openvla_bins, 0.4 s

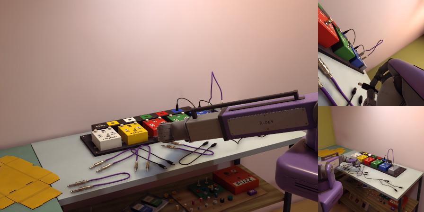R 149 128 1779, 53 58 62, 26 -81 53, 0, tips 17 37 105, 19 56 103, 7 32 70, -8 28 64, -17 31 56. Base. Camera 797, -2 -94 -34

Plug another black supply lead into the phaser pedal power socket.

79 128 115 113 111 88 1 127 123 131 127 131 131 128 128 128 128 128 127 128 128 128 128 128 128
